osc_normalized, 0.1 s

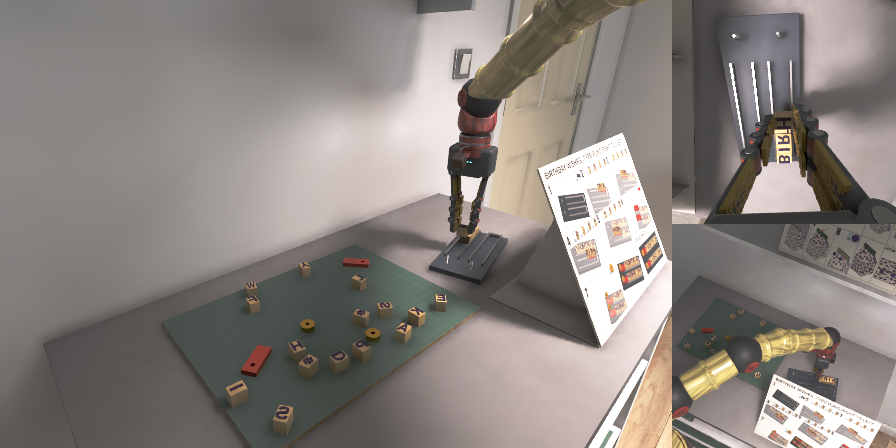R 625 -494 71, 0 -1 -100, 100 9 0, 23. Base. Camera 307 345 445, 59 -70 -40, -77 -64 -1

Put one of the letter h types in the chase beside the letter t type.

[0.005, -0.002, -0.028, 0.000, 0.000, 0.000, 0.70, 0.000, 0.000, 0.000]
